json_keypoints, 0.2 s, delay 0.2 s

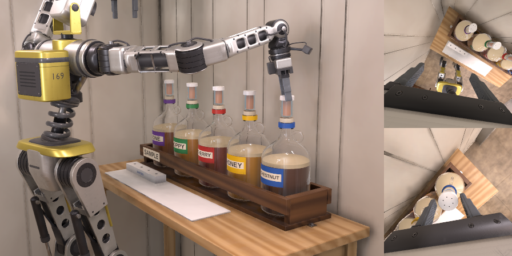R 359 -686 394, 11 -13 -99, -78 -62 0, 57. L 428 122 670, 0 1 -100, 0 -100 -1, 110. Base. Camera -1051 -1481 589, 75 63 -18, 64 -77 -1
{"right": {"points": [346.2, -670.4, 511.9, 389.6, -662.1, 393.8, 329.0, -710.4, 393.6]}, "left": {"points": [428.3, 121.3, 790.4, 427.8, 56.9, 670.1, 427.8, 186.9, 670.7]}, "base": [0.0, 0.0, 0.000]}

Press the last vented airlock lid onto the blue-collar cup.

{"right": {"points": [345.6, -669.5, 521.5, 388.9, -661.2, 403.3, 328.4, -709.6, 403.2]}, "left": {"points": [427.7, 122.1, 790.7, 427.3, 57.6, 670.4, 427.3, 187.6, 670.9]}, "base": [-0.3, 0.0, 0.000]}
